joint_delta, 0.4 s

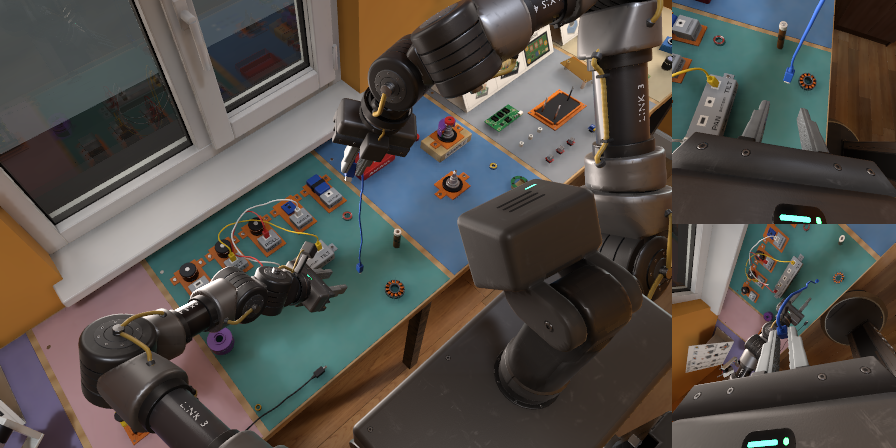R joints 143 24 -101 119 -64 29 55, 440 -93 513, 29 19 -94, -61 -72 -33, 13. L joints 85 17 -120 100 -16 -1 -103, 473 -52 124, -1 -71 -71, -100 0 1, 40. Torso joints 761. Base. Camera 32 243 1130, 46 -33 -83, -64 -77 -5

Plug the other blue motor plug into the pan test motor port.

R500500500500500500500487 B500500500
